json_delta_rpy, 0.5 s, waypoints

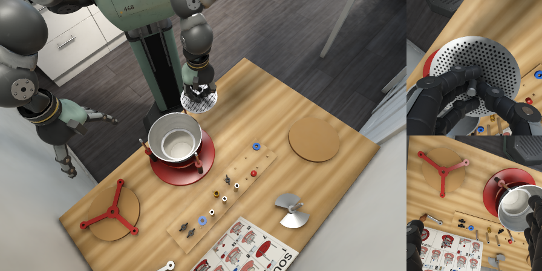R 608 -260 384, 0 1 -100, -72 70 1, 126, tips 0 -75 145, 23 74 147, 0 74 147, -23 74 147. L 488 53 243, -4 -5 -100, 49 87 -7, 7, tips 0 11 143, 23 -1 144, 0 -14 147, -23 2 144. Base. Camera 927 -60 873, -42 10 -90, 37 93 -7

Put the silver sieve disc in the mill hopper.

{"right": {"position": {"x": -0.2, "y": -1.0, "z": -0.1}, "index": {"index_x": 0.0, "index_y": -0.1, "index_z": 0.0}}, "left": {"position": {"x": 59.9, "y": -101.0, "z": -6.4}, "rotation": {"roll": -1.5, "pitch": 0.5, "yaw": -0.1}, "grip": 0.00, "thumb": {"thumb_x": 0.0, "thumb_y": -6.0, "thumb_z": -2.0}, "index": {"index_x": 0.0, "index_y": 0.1, "index_z": 0.0}, "middle": {"middle_x": 0.0, "middle_y": 13.4, "middle_z": -5.5}, "ring": {"ring_x": 0.0, "ring_y": 0.1, "ring_z": 0.0}}}
